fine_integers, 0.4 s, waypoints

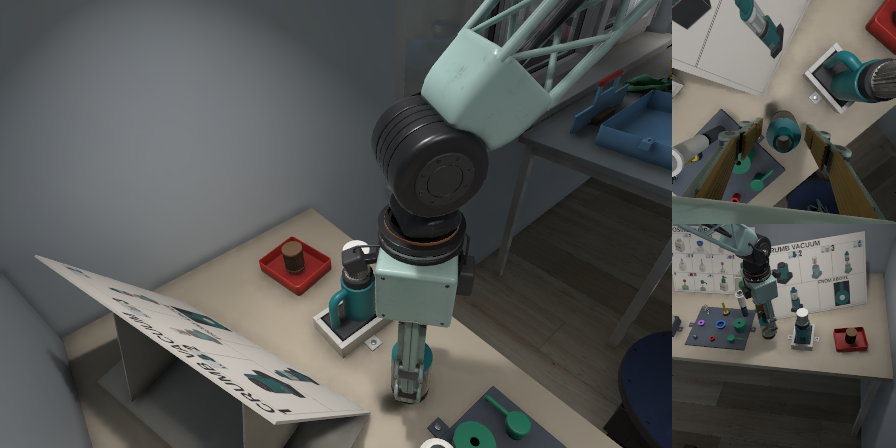R 824 -405 77, 0 0 -100, -79 -62 0, 84. Camera 1076 -194 608, -43 -64 -64, -79 61 -8
82448,-40521,7685,28258,-13701,-59,8441

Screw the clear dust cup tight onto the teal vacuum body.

82443,-40524,7396,28258,-13698,19,8436
